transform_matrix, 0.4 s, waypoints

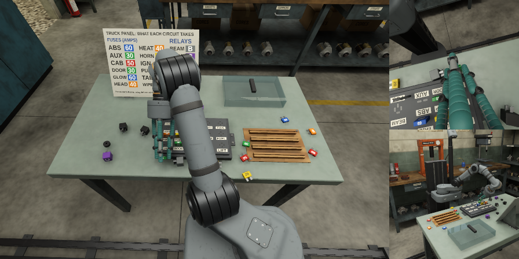R 324 297 56, -71 0 -70, -34 87 35, 35. Base. Head 2 54. Camera 12 171 646, 59 2 -80, 3 -100 0
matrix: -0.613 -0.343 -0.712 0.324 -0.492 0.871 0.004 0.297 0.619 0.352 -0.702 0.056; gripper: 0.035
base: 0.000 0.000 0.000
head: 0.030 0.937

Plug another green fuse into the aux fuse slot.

matrix: -0.609 -0.360 -0.707 0.342 -0.504 0.864 -0.006 0.298 0.613 0.352 -0.707 0.059; gripper: 0.032
base: 0.000 0.001 0.000
head: 0.028 0.936
